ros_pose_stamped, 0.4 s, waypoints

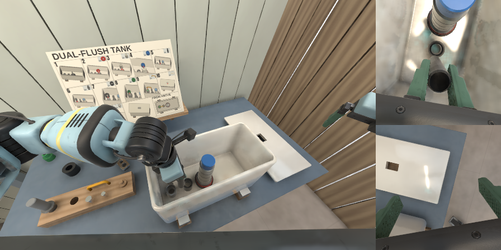R 408 -472 331, 24 -24 -94, -70 -71 0, 110. L 364 19 203, 9 -28 -96, -94 -34 1, 25. Base. Head -1 47. Camera 182 -1 617, 68 -1 -73, -2 -100 0
right_pose: {position: {x: 0.4084, y: -0.4718, z: 0.3306}, orientation: {x: 0.912, y: -0.373, z: 0.158, w: 0.067}}
right_gripper: {position: 0.1100}
left_pose: {position: {x: 0.3640, y: 0.0191, z: 0.2029}, orientation: {x: 0.809, y: -0.568, z: 0.120, w: 0.089}}
left_gripper: {position: 0.0250}
base: {forward: 0.0000, left: 0.0000, turn_left: 0.000}
head: {pan: -0.017, tilt: 0.821}

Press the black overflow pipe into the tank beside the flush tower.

right_pose: {position: {x: 0.4083, y: -0.4720, z: 0.3305}, orientation: {x: 0.912, y: -0.373, z: 0.158, w: 0.067}}
left_pose: {position: {x: 0.3701, y: 0.0041, z: 0.2046}, orientation: {x: 0.810, y: -0.568, z: 0.121, w: 0.088}}
left_gripper: {position: 0.0000}
head: {pan: -0.018, tilt: 0.821}
